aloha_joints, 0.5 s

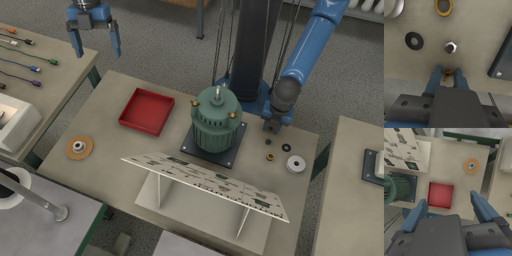R joints 39 5 116 15 -107 -42, 435 -426 351, 34 6 -94, 17 -99 0, 94. L joints -21 4 56 0 -60 11, 376 104 14, 0 0 -100, -17 -98 0, 30. Torso joints 845. Base. Camera 938 -45 914, -49 -13 -86, -20 98 -3
[-0.361, 0.065, 0.976, -0.001, -1.041, 0.186, 0.32, 0.672, 0.080, 2.029, 0.268, -1.861, -0.729, 1.00, 0.845, 0.000, 0.000, 0.000]

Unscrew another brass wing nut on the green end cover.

[-0.361, -0.064, 1.419, -0.001, -1.356, 0.186, 0.32, 0.672, 0.080, 2.027, 0.267, -1.860, -0.729, 1.00, 0.845, 0.000, 0.000, 0.000]
